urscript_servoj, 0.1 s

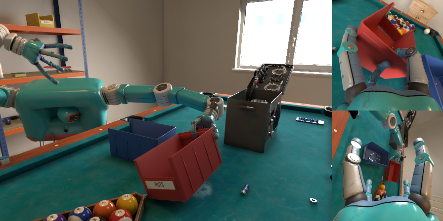R joints 112 24 -31 65 -65 77 -136, 448 116 375, -19 87 -45, 88 36 31, 126, tips 0 -73 123, 72 0 123, 0 72 123, -72 0 123. L joints 86 78 -94 29 7 71 -112, 655 575 126, 73 -60 -33, -2 -51 86, 2, tips 0 12 111, 78 0 120, 0 -4 102, -84 0 117. Torso joints 212. Camera 1338 349 433, -95 17 -27, 17 99 0
servoj([1.9528, 0.4164, -0.5485, 1.1427, -1.1309, 1.3513, -2.3673]) # right
rq_move(0) # right
set_thumb([0.000, -0.073, 0.123]) # right
set_index([0.072, 0.000, 0.123]) # right
set_middle([0.000, 0.072, 0.123]) # right
set_ring([-0.072, 0.000, 0.123]) # right
servoj([1.5042, 1.3580, -1.6376, 0.5070, 0.1162, 1.2340, -1.9606]) # left
rq_move(251) # left
set_thumb([0.000, 0.012, 0.111]) # left
set_index([0.078, 0.000, 0.120]) # left
set_middle([0.000, -0.004, 0.102]) # left
set_ring([-0.084, 0.000, 0.117]) # left
set_torso([0.212])

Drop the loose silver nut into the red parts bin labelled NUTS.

servoj([1.9520, 0.4174, -0.5483, 1.1455, -1.1309, 1.3507, -2.3660]) # right
servoj([1.4981, 1.3681, -1.6401, 0.5138, 0.1252, 1.2696, -1.9043]) # left
rq_move(255) # left
set_thumb([0.000, 0.005, 0.106]) # left
set_index([0.075, 0.000, 0.122]) # left
set_middle([0.000, -0.003, 0.105]) # left
set_ring([-0.079, 0.000, 0.120]) # left
